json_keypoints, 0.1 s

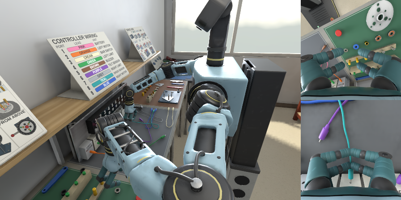R 532 -217 29, -1 0 -100, -1 100 0, 0, tips 19 -5 107, 19 5 107, -19 6 109, -19 -7 109. L 329 329 171, 0 0 -100, 38 92 0, 26, tips 19 21 109, 19 -21 109, -19 -21 109, -19 21 109. Base. Camera 99 666 660, 28 -85 -44, -96 -29 -4
{"right": {"points": [533.4, -217.6, 149.2, 532.6, -227.5, 29.2, 532.4, -207.5, 29.3], "thumb": [18.6, -5.2, 107.3], "index": [18.6, 4.7, 107.3], "middle": [-18.6, 6.0, 108.9], "ring": [-18.6, -6.6, 109.0]}, "left": {"points": [329.0, 329.8, 291.4, 338.2, 350.8, 171.3, 320.4, 308.0, 171.4], "thumb": [18.6, 21.2, 108.7], "index": [18.6, -21.3, 109.2], "middle": [-18.6, -20.9, 109.0], "ring": [-18.6, 21.2, 108.9]}, "base": [0.0, 0.0, 0.000]}

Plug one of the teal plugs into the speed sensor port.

{"right": {"points": [542.3, -216.8, 147.2, 542.6, -226.9, 27.2, 542.4, -206.9, 27.2], "thumb": [18.6, 2.1, 101.5], "index": [18.6, -7.2, 97.0], "middle": [-18.6, -7.9, 96.4], "ring": [-18.6, 8.2, 95.6]}, "left": {"points": [328.6, 329.8, 291.4, 337.9, 350.8, 171.4, 320.0, 307.9, 171.5], "thumb": [18.6, 21.3, 108.5], "index": [18.6, -21.2, 108.6], "middle": [-18.6, -20.5, 109.1], "ring": [-18.6, 20.8, 109.0]}, "base": [0.2, 0.0, 0.000]}
